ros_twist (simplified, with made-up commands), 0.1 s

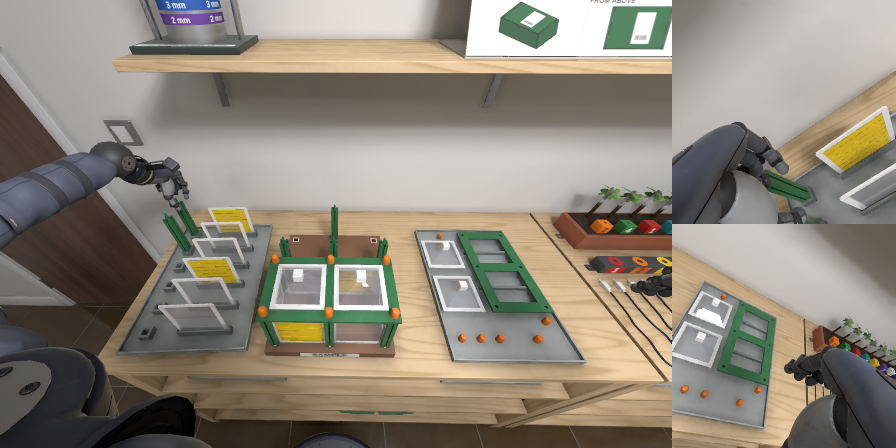R 421 -370 350, 0 0 -100, 100 0 0, 96, tips 15 -12 123, 21 106 124, 4 106 125, -13 107 122, -28 104 102. L 531 635 233, 0 0 -100, -94 -34 0, 23, tips 15 -21 124, 15 -73 126, 7 -43 74, -10 -40 66, -21 -39 59. Base. Head 18 44. Camera 128 26 694, 68 22 -70, 31 -95 0

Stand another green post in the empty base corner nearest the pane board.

right_twist: {linear: {x: 0.000, y: 0.000, z: 0.000}, angular: {x: 0.00, y: 0.00, z: 0.00}}
right_gripper: {position: 0.096}
right_thumb: {thumb_x: 0.000, thumb_y: 0.000, thumb_z: 0.000}
right_index: {index_x: 0.000, index_y: 0.000, index_z: 0.000}
right_middle: {middle_x: 0.000, middle_y: 0.000, middle_z: 0.000}
right_ring: {ring_x: 0.000, ring_y: 0.000, ring_z: 0.000}
right_little: {little_x: 0.000, little_y: 0.000, little_z: 0.000}
left_twist: {linear: {x: -0.084, y: 0.160, z: -0.033}, angular: {x: -0.03, y: 0.01, z: 0.04}}
left_gripper: {position: 0.023}
left_thumb: {thumb_x: 0.000, thumb_y: 0.000, thumb_z: 0.000}
left_index: {index_x: 0.000, index_y: 0.000, index_z: 0.000}
left_middle: {middle_x: 0.000, middle_y: 0.000, middle_z: 0.000}
left_ring: {ring_x: 0.000, ring_y: 0.000, ring_z: 0.000}
left_little: {little_x: 0.000, little_y: 0.000, little_z: 0.000}
cmd_vel: {linear: {x: 0.000, y: 0.000}, angular: {z: 0.00}}
head: {pan: 0.00, tilt: 0.00}
